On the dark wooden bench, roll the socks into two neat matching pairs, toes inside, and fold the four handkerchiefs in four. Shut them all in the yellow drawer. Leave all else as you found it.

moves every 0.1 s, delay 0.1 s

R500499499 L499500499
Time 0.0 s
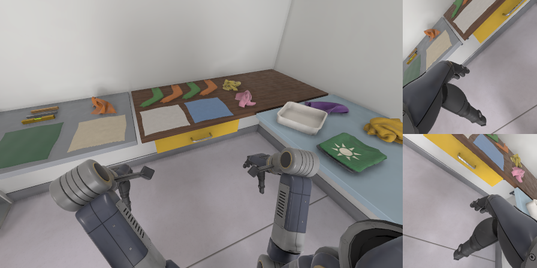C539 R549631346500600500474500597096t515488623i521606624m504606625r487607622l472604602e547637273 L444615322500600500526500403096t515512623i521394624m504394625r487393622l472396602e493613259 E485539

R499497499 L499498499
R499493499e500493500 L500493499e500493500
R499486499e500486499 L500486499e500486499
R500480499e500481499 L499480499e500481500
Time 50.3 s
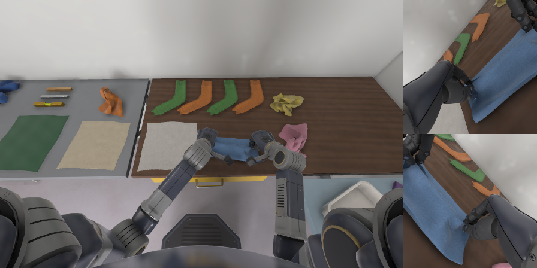C558 R562662337502598520480480596000t516540625i522551626m506551626r487547622l472549609e554630228 L514662341502598521467520408000t518444620i517436627m505461620r487453622l472450609e453632249 E500557

hold
R499499499
hold
Rt505541477i497476488r500501500 Lt503476484i503526490
Rt503528486i498486494m498495496r499507501l498506501 Lt501489492i503520492m499493502r499493501l498494501
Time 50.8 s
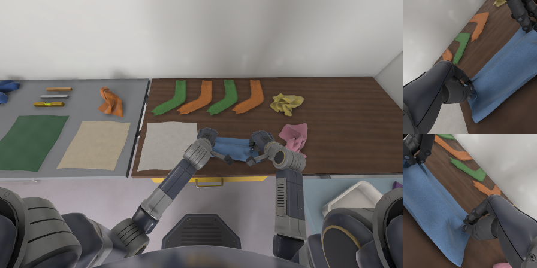C558 R561662337501598520480481596000t516540625i521551626m506551626r488547622l472549609e554630228 L514662341502598520467520408000t521444620i522436627m505461620r487453622l472450609e453632249 E500557

Rt500501497i500506500m498511499r499518501l498518501 Lt495515502i499503497m499477505r499484501l498485501
Rt499481500i500520500m498520500r500525500l500525500 Lt492530504i494491498m499470505r499476500l499478500
Rt499477500i499521500m499518500 Lt495537505i498489499m500475503r500483499l502480499
Ri499518499m500514500r501511499 Lm501485501r501491499l503491499
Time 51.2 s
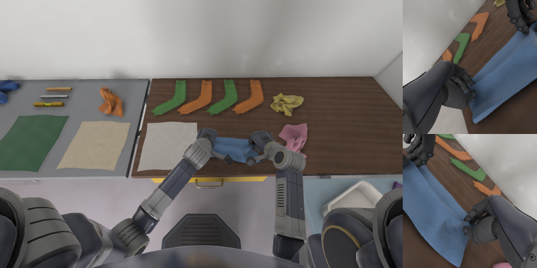C558 R561662337501598520480481596027t515526625i521568626m504569626r487571622l471573610e554630228 L514662341502598520467520408025t516471624i521430625m503432625r486431622l471429610e453632249 E500557

Rt500493500i500507499m500506500l501504499 Lt499511501r501494499l501494499
Rm500502500 Lt500502500
Lt500499500
Ri500499500
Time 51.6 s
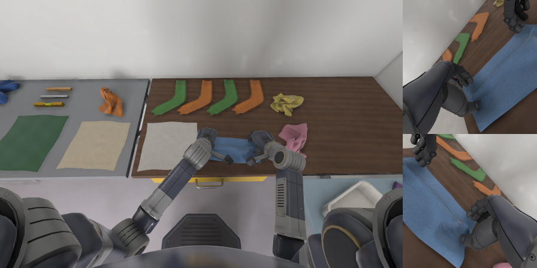C558 R562662337501598520480481596040t515519625i521574625m504575625r488575622l472577609e554630228 L514662341502598520467520408040t515481624i521426625m504425626r487425621l472423609e453632249 E500557

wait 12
R500496500 L499496499
R500492501 L499492500
R500489502 L499489502
R500488501 L499488502
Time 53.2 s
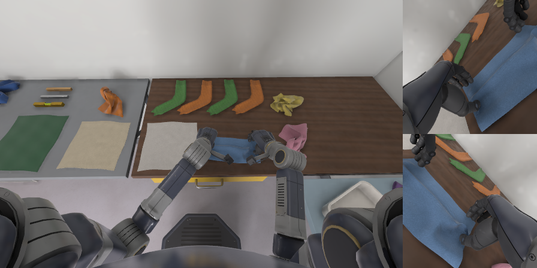C558 R562660338501598520480481596040t515519625i521574625m504575625r488575622l472577609e554631229 L514660341502598520467520408040t515481624i521426625m504425626r487425621l472423609e454632249 E500557

R501486501 L499487501
R501484501 L498484500
R502482499501500500500 L497482499501500501500
R503481498502500500500 L496481499502500500500
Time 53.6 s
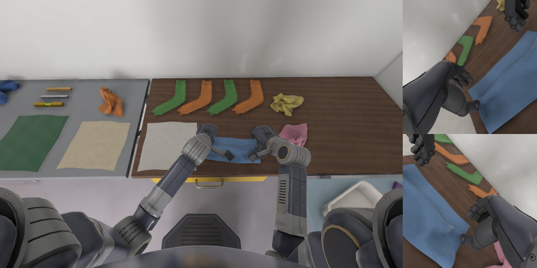C558 R562654338501598520480480596040t515519625i521574625m504574625r488575622l472577609e554631231 L514654342502598521467520408040t515481624i521426625m504425626r487425621l472423609e455632251 E500557

R505480498503500500500 L494480498503500500500
R507480497503500500500 L491480497503500500500
R509480496503500500500 L490480497503500500500
R510481495503500500500 L489482497
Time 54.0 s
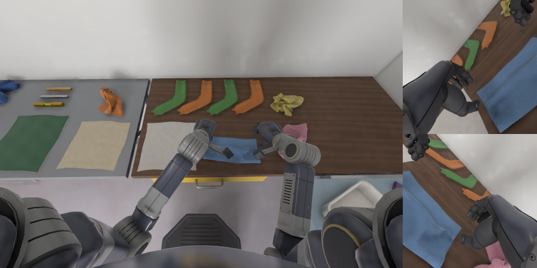C558 R565645338501597524480477595040t515519625i521574625m504574625r488575622l472577609e554631233 L511645341502597525466524409040t515481624i521426625m504425626r487425621l472423609e454632250 E500557

R511483495 L488484497502500500500
R511486495502500499500 L488486496503500500500
R509488495 L490488496
R508490494502500500500 L491489496501500500500
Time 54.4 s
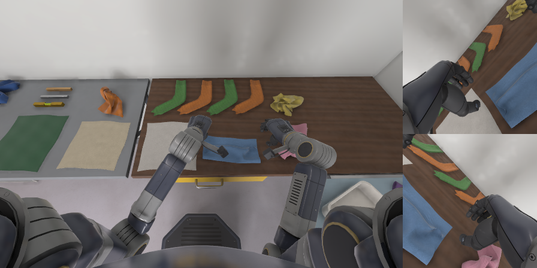C558 R570638336502596528480473594040t515519625i521574625m504574625r488575622l472577609e553632234 L506638340502596528466527410040t515481624i521426625m504425626r487425621l472423609e452632248 E500557

R507491495 L492491497501500500500
R506493496 L493493497
R503496498 L496497497501499500500
hold
